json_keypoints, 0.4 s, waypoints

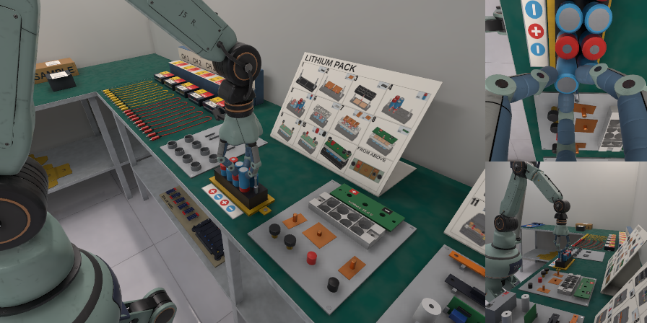R 387 -58 98, 0 0 -100, 87 -49 0, 21, tips 0 -18 146, 17 10 147, -16 9 147. Base. Camera 73 -491 490, 48 67 -57, 79 -62 -5
{"arm": {"points": [387.0, -57.8, 217.9, 368.8, -47.9, 97.9, 405.0, -68.2, 97.9], "thumb": [0.0, -18.2, 146.5], "index": [16.8, 9.5, 146.6], "middle": [-16.2, 9.4, 146.6]}, "base": [0.0, 0.0, 0.000]}

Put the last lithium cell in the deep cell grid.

{"arm": {"points": [386.8, -57.9, 210.0, 375.3, -51.7, 89.9, 398.4, -64.6, 90.0], "thumb": [0.0, -12.7, 143.9], "index": [9.5, 4.8, 143.5], "middle": [-8.6, 4.9, 143.4]}}
